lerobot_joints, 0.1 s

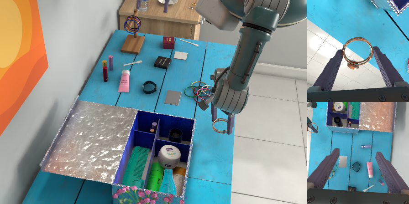R joints 67 38 -55 105 -92 92 -29, 344 -74 441, 1 42 -91, 100 0 1, 80. L joints 12 31 -92 103 19 -66 -47, 53 72 99, -11 -12 -99, 74 -68 0, 66. Torso joints 760. Camera 134 1084 1041, 12 -75 -65, -98 -19 4
{"right_j1.pos": 66.9, "right_j2.pos": 37.9, "right_j3.pos": -54.6, "right_j4.pos": 104.6, "right_j5.pos": -91.5, "right_j6.pos": 92.1, "right_j7.pos": -29.0, "right_grip.pos": 100, "left_j1.pos": 12.0, "left_j2.pos": 31.2, "left_j3.pos": -91.6, "left_j4.pos": 103.2, "left_j5.pos": 19.1, "left_j6.pos": -65.6, "left_j7.pos": -47.4, "left_grip.pos": 82, "t1.pos": 760.3}

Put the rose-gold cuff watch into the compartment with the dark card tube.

{"right_j1.pos": 67.0, "right_j2.pos": 37.8, "right_j3.pos": -54.7, "right_j4.pos": 104.5, "right_j5.pos": -91.6, "right_j6.pos": 92.2, "right_j7.pos": -29.0, "right_grip.pos": 100, "left_j1.pos": 13.4, "left_j2.pos": 35.8, "left_j3.pos": -88.0, "left_j4.pos": 117.2, "left_j5.pos": 20.1, "left_j6.pos": -76.5, "left_j7.pos": -41.2, "left_grip.pos": 80, "t1.pos": 760.2}
